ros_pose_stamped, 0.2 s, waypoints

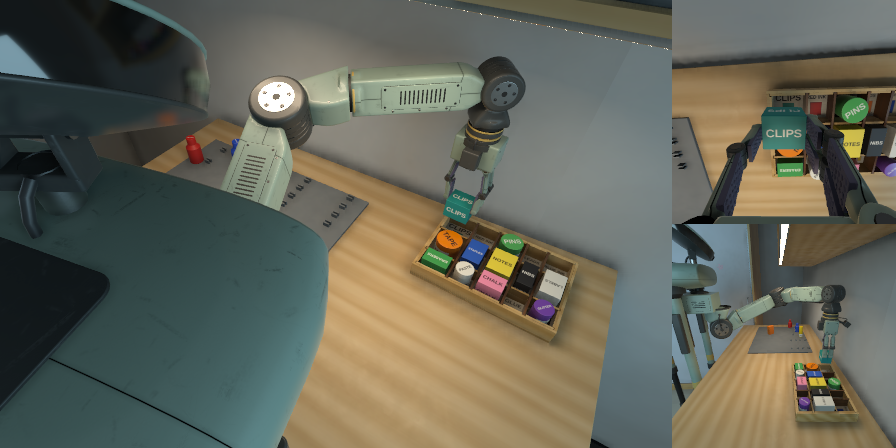R 703 -285 125, -1 0 -100, -27 -96 0, 52. Base. Camera 27 -252 677, 66 24 -71, 35 -94 0
pose: {position: {x: 0.7028, y: -0.2850, z: 0.1247}, orientation: {x: -0.991, y: 0.135, z: 0.005, w: 0.000}}
gripper: {position: 0.0520}
base: {forward: 0.0000, left: 0.0000, turn_left: 0.000}

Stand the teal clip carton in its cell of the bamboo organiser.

pose: {position: {x: 0.7076, y: -0.2955, z: 0.1178}, orientation: {x: -0.993, y: 0.122, z: 0.000, w: 0.001}}
gripper: {position: 0.0428}
